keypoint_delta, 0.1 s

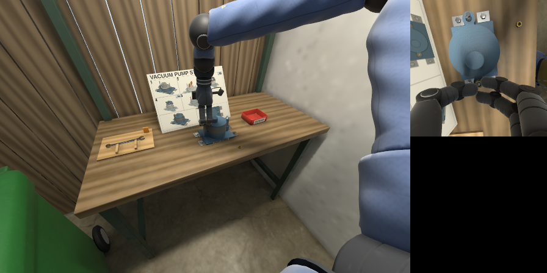R -7 379 571, -1 100 0, 18 0 -98, 0, tips 0 -13 158, 15 13 160, -15 6 158. Base. Head -13 39. Camera 474, 0 63 77, 100 0 0

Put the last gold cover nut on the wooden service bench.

R500500500500501500500501500t500505498i500493497m500500500 B500500500
